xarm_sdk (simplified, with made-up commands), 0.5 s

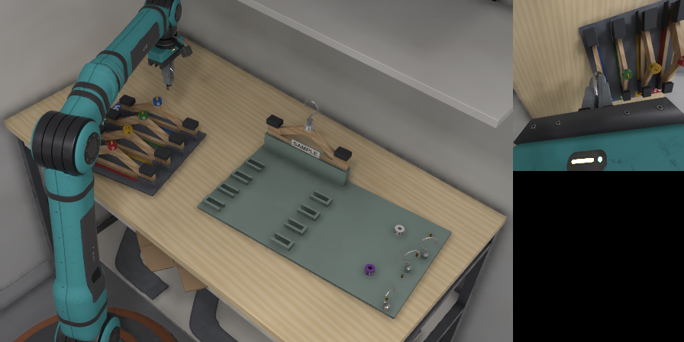R 689 132 207, 0 -1 -100, -100 2 0, 3. Camera -612 -798 1376, 65 32 -69, 46 -89 3
arm.set_servo_cartesian([688.8, 132.3, 206.5, 180.0, -0.3, -91.3])
arm.set_gripper_position(26)

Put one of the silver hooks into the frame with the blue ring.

arm.set_servo_cartesian([692.1, 183.6, 181.6, 180.0, 0.1, -89.8])
arm.set_gripper_position(2)
